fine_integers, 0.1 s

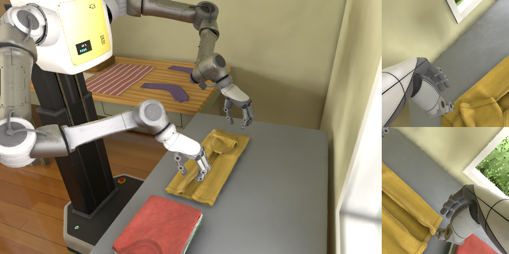R 639 -218 107, 1 0 -100, 99 16 1, 31, tips 15 27 134, 25 75 135, 6 75 136, -11 75 131. L 686 84 123, 1 1 -100, -99 16 0, 32, tips 15 -27 134, 25 -75 136, 6 -75 135, -11 -75 132. Base. Camera 964 -834 700, -39 76 -53, 90 43 -5
63874,-21833,10747,20317,23888,66,3140,1470,2700,13402,2488,7463,13528,631,7456,13557,-1111,7504,13138,68596,8430,12267,-20371,23821,12,3159,1468,-2697,13418,2482,-7478,13553,643,-7472,13525,-1132,-7509,13162,0,0,0

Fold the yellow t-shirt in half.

63934,-21953,12111,19301,24725,81,3162,1511,2759,13409,2486,7470,13526,627,7392,13552,-1109,7511,13135,67657,8005,14014,-19350,24769,4,3176,1506,-2734,13427,2478,-7441,13551,638,-7399,13520,-1127,-7450,13157,2,-2,0
